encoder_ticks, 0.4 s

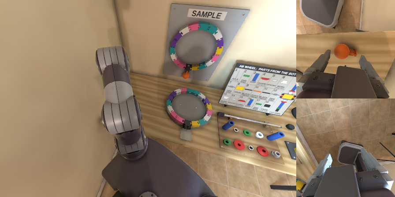R joints 55 13 22 135 1 11 8, 197 -382 836, 0 0 -100, -90 -43 0, 94. L joints 54 5 50 121 4 4 135, 190 364 783, 1 0 -100, -21 98 0, 94. Torso joints 629. Base. Head 40 54. Camera -4 47 1495, 45 38 -81, 64 -77 0
2674,2191,2295,3585,2064,2168,2143,94,2661,2102,2618,3423,2093,2094,3579,94,629,0,0,2048,2503,2663

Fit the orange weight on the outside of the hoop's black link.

2674,2219,2241,3616,2063,2162,2144,94,2660,2095,2733,3335,2123,2074,3549,94,627,0,0,2048,2501,2662
